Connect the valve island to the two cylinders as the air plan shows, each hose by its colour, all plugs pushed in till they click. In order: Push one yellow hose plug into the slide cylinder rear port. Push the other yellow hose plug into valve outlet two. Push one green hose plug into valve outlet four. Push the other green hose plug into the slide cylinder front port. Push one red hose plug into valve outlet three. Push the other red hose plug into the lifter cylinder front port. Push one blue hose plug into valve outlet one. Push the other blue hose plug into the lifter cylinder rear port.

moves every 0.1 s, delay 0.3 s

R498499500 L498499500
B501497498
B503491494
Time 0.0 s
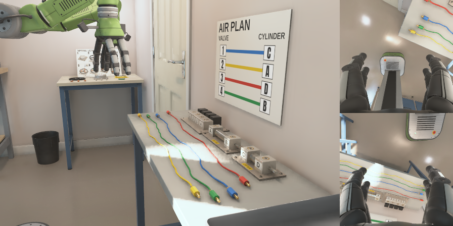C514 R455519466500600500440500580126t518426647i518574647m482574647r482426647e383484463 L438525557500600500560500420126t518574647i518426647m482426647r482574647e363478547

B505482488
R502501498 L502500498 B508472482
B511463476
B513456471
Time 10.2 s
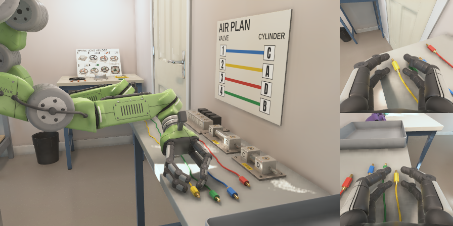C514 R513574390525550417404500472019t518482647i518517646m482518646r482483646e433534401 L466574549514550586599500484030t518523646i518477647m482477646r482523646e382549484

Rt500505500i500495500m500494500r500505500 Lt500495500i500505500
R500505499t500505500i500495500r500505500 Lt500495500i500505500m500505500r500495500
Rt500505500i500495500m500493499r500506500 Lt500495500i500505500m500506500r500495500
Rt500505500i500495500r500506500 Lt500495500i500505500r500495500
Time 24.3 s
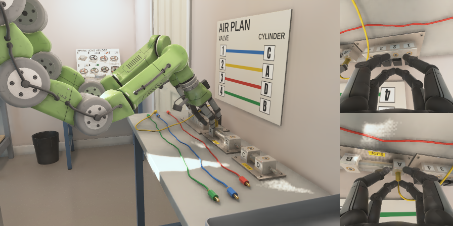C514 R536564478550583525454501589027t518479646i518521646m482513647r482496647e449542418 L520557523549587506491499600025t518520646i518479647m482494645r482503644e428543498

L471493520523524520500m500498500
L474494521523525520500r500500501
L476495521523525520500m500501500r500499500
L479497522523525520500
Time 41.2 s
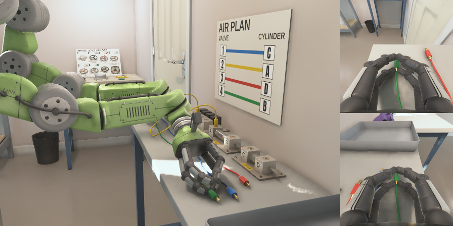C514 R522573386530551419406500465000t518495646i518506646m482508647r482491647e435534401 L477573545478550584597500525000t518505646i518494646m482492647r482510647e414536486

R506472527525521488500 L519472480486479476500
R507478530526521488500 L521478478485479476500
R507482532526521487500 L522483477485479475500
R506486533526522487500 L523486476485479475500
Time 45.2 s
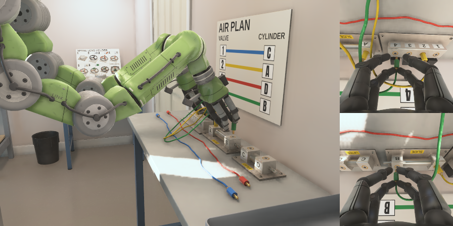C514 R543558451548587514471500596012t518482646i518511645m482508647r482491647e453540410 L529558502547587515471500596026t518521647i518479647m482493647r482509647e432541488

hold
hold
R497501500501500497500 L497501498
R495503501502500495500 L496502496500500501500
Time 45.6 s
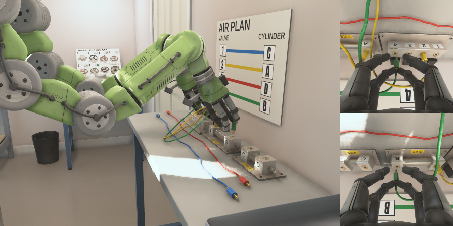C514 R543558451548587514471500596026t518479647i518521647m482508647r482491647e453540410 L529558502547587515471500596026t518521647i518479647m482493647r482509647e432541488

R495504501502500496500 L497502496
R497503501 L498502497
R499503501501500499500 L499503499
R500504500 L500504500
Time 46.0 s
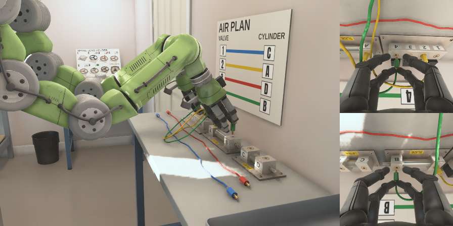C514 R543559451551584515471500596027t518479647i518521647m482508647r482491647e451542409 L528558501547587515471499596026t518521647i518479647m482493647r482509647e432541487

R501503500 L501503500
R501503500 L501503500
R500503500 L500503500
R498504500 L498504500499500500500
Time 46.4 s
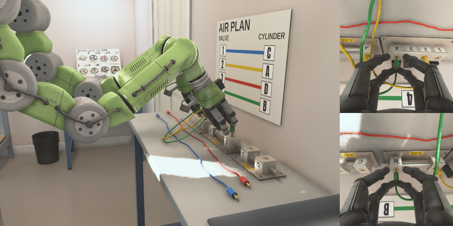C514 R543560451552584516471499596027t518479647i518521647m482508647r482491647e449543409 L529560501546587515471499596026t518521647i518479647m482493647r482509647e431542487

hold
R499502500
hold
hold
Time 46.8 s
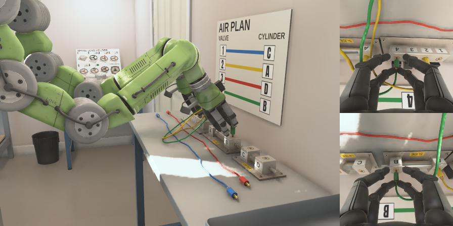C514 R543561451553583516471499596027t518479647i518521647m482508647r482491647e449544408 L529561501547587514471500596026t518521647i518479647m482493647r482510647e431542487

R499505500 L499506500
R499509500 L499510500
R499514500 L499514500
R499517500 L500516500
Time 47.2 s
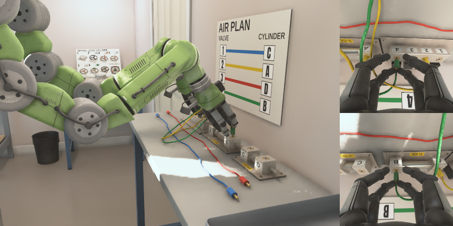C514 R543561451553583516471499596027t518479647i518521647m482508647r482491647e449544408 L529561501547587514471500596026t518521647i518479647m482493647r482510647e431542487

R500518500 L500519500500500502500
R500521500 L500521500
R501523500 L502520500
R501521500 L501522500
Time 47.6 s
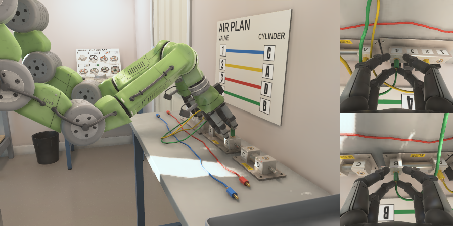C514 R543563451555582517471499596027t518479647i518521647m482508647r482491647e448545408 L528564501548586515471500596026t518521647i518479647m482493647r482509647e430543487

R500522500
R500521500
R500514500 L500514500
R499506500498500505500 L499507500
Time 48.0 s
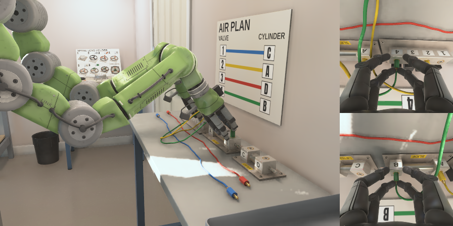C514 R543564451556581517471499596027t518479647i518521647m482508647r482491647e448546408 L529564501550585515471500596026t518521647i518479647m482492647r482510647e430544487

R499501500 L499502500
R498498500 L499498500
R498497500
L498498500
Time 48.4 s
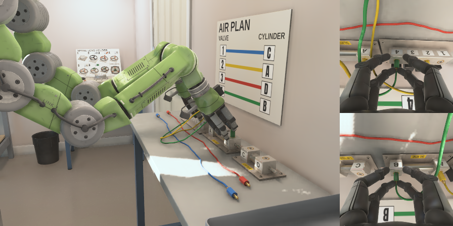C514 R543564451554582517471500596027t518479647i518521647m482508647r482491647e448545408 L529564501548586515471500596026t518521647i518479647m482493647r482510647e430544487

hold
hold
hold
hold
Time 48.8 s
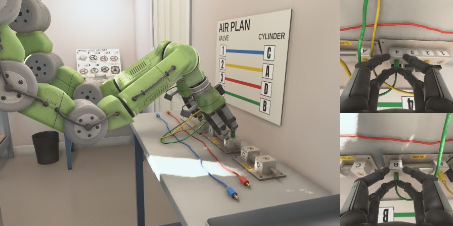C514 R543564452552584516471500596027t518479647i518521647m482508647r482491647e449545408 L529564501546588514471500596026t518521647i518479647m482493647r482509647e431543487

L497497500
R498498499
hold
hold
Rt500503500i500497500m500491493r500509493 Lt500497500i500503500m500511492r500490493
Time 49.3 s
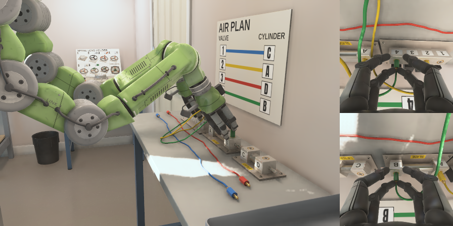C514 R543564452552584516471500596027t518479647i518521647m482508647r482491647e449544408 L529564501546588514471500596026t518521647i518479647m482492647r482509647e430543487

Rm500514499r500487499 Lm500486499r500512499
Rm500516499r500486499 Lm500484499r500514499
Rt500501500m500517501r500485501 Lm500483500r500515500
Rm500505501r500496501 L499501499m500492501r500504501
R499501500m500498501r500502501 L499501499r500498501
R493499497m500496501r500504501 L493498499m500500501r500496501
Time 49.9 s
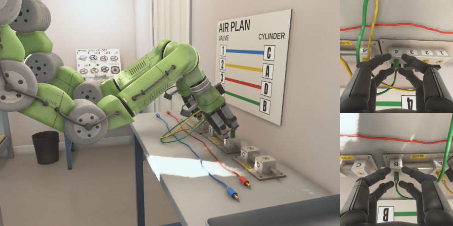C514 R543563451553584516471500596021t518482647i518519647m482519646r482481646e448544408 L528563501546588514471500596020t518518647i518482647m482481646r482519646e430543487

R484494493m500496500r500503500 L482493498m500501500r500497500
R476488484497497501500r500502500 L470489503502503503500m500502500
R472484472491493505500 L460485514505507508500m500503500
R476484464484489509500 L460484525508512515500
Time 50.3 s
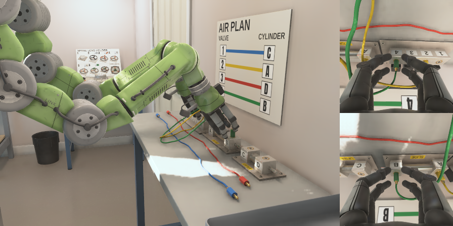C514 R542564451552584516471500596021t518482647i518518647m482520647r482480647e448545408 L527563501546588514471500596020t518518647i518482647m482477646r482520647e430543487

R486486463478484513500 L467486533512518522500m500503500
R496489466474481516500 L476489537515522526500
R502490468472480517500 L481492538516522528500
R504492470472480517500 L485493538516522528500
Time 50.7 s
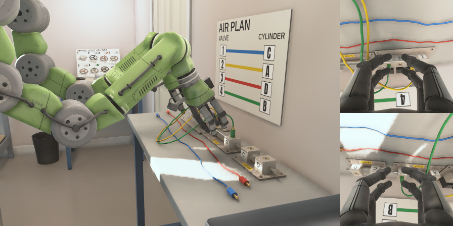C514 R531558440546588510462509592021t518482647i518518647m482518646r482482647e444543404 L512557506538591516481491598020t518518647i518482647m482480646r482519647e424542489

R505493471472480516500 L487493537516522527500
R506495473472479516500 L488495536516523527500
R508496475472479516500 L490497536516523527500
R510498476472480516500 L493499535516523527500
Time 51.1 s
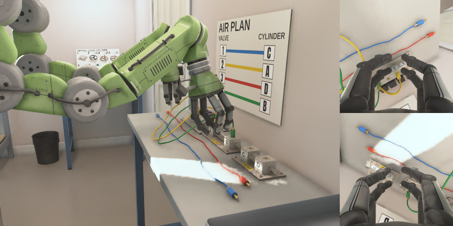C514 R531554425523595481431530566021t518482647i518518647m482518646r482482647e453525408 L503554524506595531525469592020t518518647i518482647m482482646r482519647e430525492

R511501478472480515500 L495501534516522527500
R511504479472479515500 L496504533516523527500
R511507481472479515500 L496507531516523526500
R510510483473480515500 L497510528516523525500
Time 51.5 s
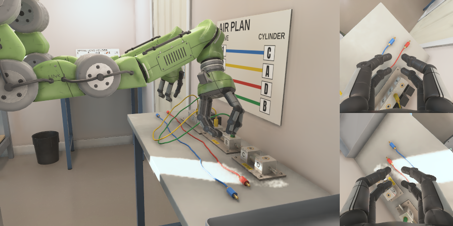C514 R534553414513588454411531534021t518482647i518518647m482518646r482482647e458516411 L499553538487586549560467573020t518518647i518482647m482482646r482519647e434520493

R509514486475481514500e505514508 L498514525515521524500e499508498
R508516489480484511500e502512504 L499516519513517520500e497512498
R505518492486489507500 L500517512509513513500
R502515496492494503500 L499515506505508507500
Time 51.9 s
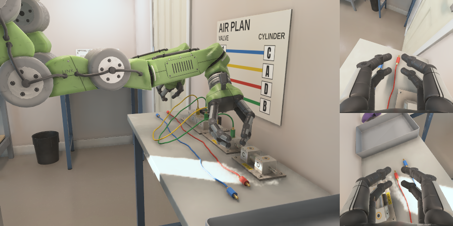C514 R539556406513566426401515496021t518482647i518518647m482518646r482482647e462514415 L497555552477565572589484542020t518518647i518482647m482482646r482519647e436522493

R500509498497497501500 L499509502502503503500
R499503499 L499504500
hold
hold
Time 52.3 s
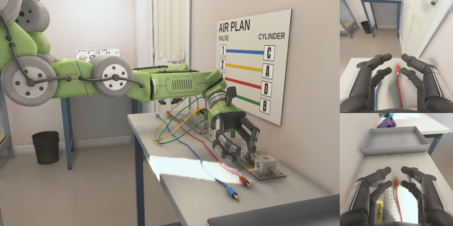C514 R542562402519551416402500478021t518482647i518518647m482518646r482482647e463519417 L498562558480551584597500524020t518518647i518482647m482482646r482519647e434526492

Re502510501
Re502510501
Re502508501
hold
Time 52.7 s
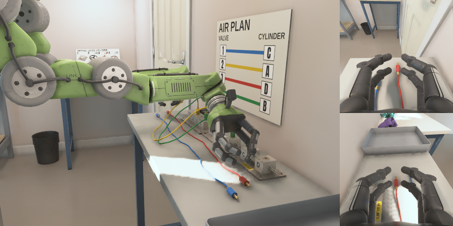C514 R542563402520550416403500477021t518482647i518518647m482518646r482482647e463520417 L498563558480550584597500523020t518518647i518482647m482482646r482519647e434527492

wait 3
L500500499
Re502506501 Le503498500
hold
L499499500
R499500499e503494501 L499499500e502494501
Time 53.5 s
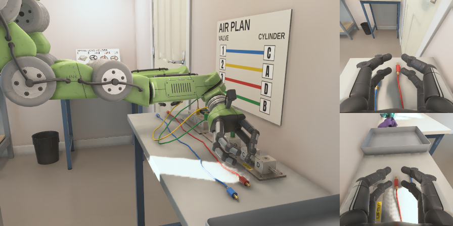C514 R542563402520550416403500477021t518482647i518518647m482518646r482482647e463521417 L498563558480550584597500524020t518518647i518482647m482482646r482519647e434527492

R499506499500499500500e502498501 L500505502500499500500e502493501
R499512499500498500500e501500500 L501512504e509499503
R499518499500498500500 L502518505500498500500
R500517499500498500500 L502518504
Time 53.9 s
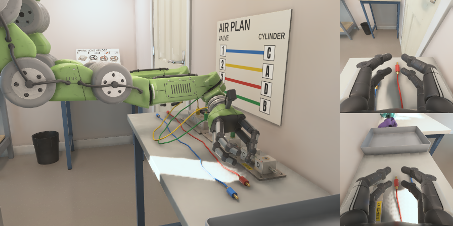C514 R542563402520550416403500477021t518482647i518518647m482518646r482482647e463522417 L498563558479550584597500524020t518518647i518482647m482482646r482519647e434526492

R499516499 L501515503500499499500
R499513499 L499512501
R499507499 L499507500500500500500
R498504499 L499504500
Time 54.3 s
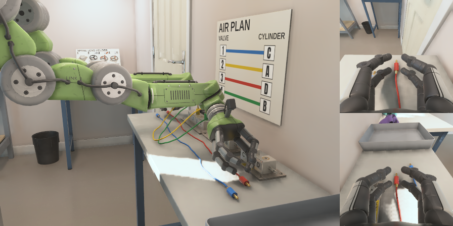C514 R543570402522550416403500474021t518482647i518518647m482518646r482482647e462523417 L499570560477550584597500526020t518518647i518482647m482482646r482519647e438526494

hold
hold
hold
Rt500503500i500497500m500498500r500503500 L499501499t500497500i500503500m500502500r500497500
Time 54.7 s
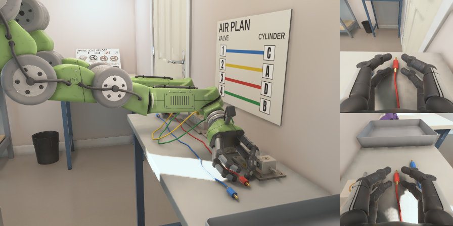C514 R543573402523550416403500474021t518482647i518518647m482518646r482482647e463525417 L499574561477550584596500526020t518518647i518482647m482482646r482518646e439527494

Rt500505500i500495500m500496500r500505500 Lt500495500i500505500m500504500r500495500
Rt500505500i500495500 Lt500495500i500505500
Rt500505500i500495500m500496500r500506500 Lt500495500i500505500m500504500r500494500
Rt500505500i500495500m500496500r500507499 Lt500495500i500505500m500504500r500494500
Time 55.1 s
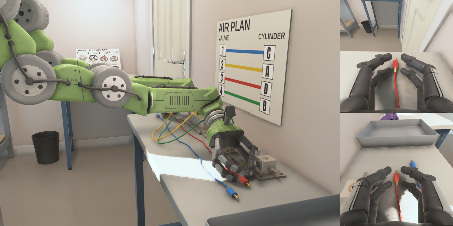C514 R543573402523550416403500474018t518484647i518517647m482517646r482482647e463525417 L499574561477550584596500526017t518516647i518483647m482482646r482518647e439527494

Rt500505500i500495500m500496500r500507499 Lt500495500i500505500m500504500r500494499
Rt500505500i500495500m500496500r500507499 Lt500495500i500505500m500504500r500493499
Rt500505500i500495500m500495500r500506499 Lt500495500i500505500m500505500r500493499
Ri500495500m500495500r500506500 Li500504500m500505500
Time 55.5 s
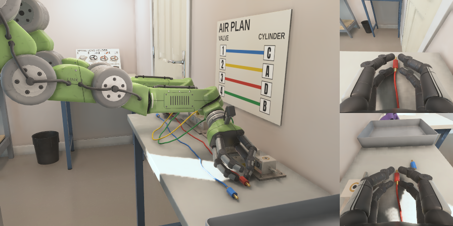C514 R543573402523550417404501474005t518490647i518511647m482512646r482485647e463525417 L499573561477550584596500526004t518510647i518490647m482487646r482514647e439527494

Rt500501499i500498499m500499499r500502499 Lt500496498i500506497m500505498r500494497
R498501499t500504498i500494497m500495498r500506497 L498500500t500497498
R499491499501501500500t500504498e499500499 L499490498499499499500t500495498i500507497m500506497r500493497
R499479499503503498500t500505498i500494497m500494498r500507497 L500478495498497496500t500484492i500523488m500523489r500477489
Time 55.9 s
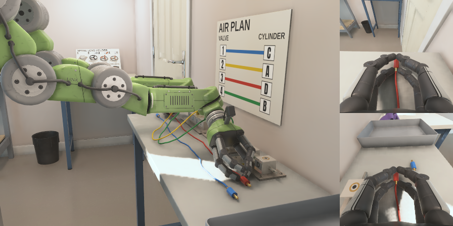C514 R543573402523550417404500474000t518494647i518507648m482509647r482489648e463525417 L499573561477550584596500526000t518506647i518493648m482490647r482510647e439527494

R499468498511509494500t500510496i500486494m500487494r500514494 L502468489494491489500t500472482i500538473m500538474r500462474
R499466497518515490500t500522488i500469481m500470482r500531482 L502466483490485482500t500467476i500545462m500545464r500455464
R500469498523518487500t500532478i500457465m500457467r500544467 L505468479487481477500
R501475498524520486500t500532476i500456462m500456464r500545464 L506475476486479475500i500544463
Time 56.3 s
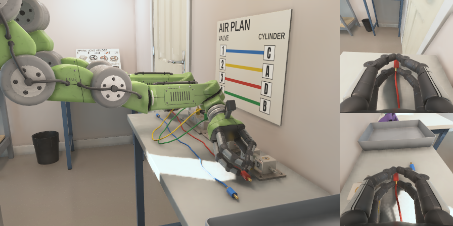C514 R543568402521553418403503477000t518495647i518507647m482509647r482489646e462524416 L500568559477553582596496529000t518504646i518494646m482491646r482509646e438525494

R501480499525520486500i500456463 L508480474486478475500
R501484500525520487500t500531477 L508484473485478475500
R501488500525520487500 L508487472485479475500
R501490501525520486500 L508490471485479475500
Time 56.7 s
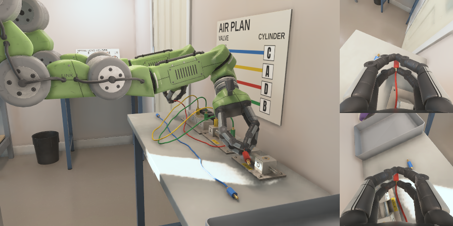C514 R543557401514575435403525508000t518497646i518506646m482508646r482491646e463519412 L502557550479574564579474556000t518503646i518494646m482491646r482509646e440518495

R502493501525520486500 L509493470485479474500
R502495502525520486500 L511495470485479474500
R503497503525520486500 L512498470485479475500
R504499504526520486500 L513499470485479475500
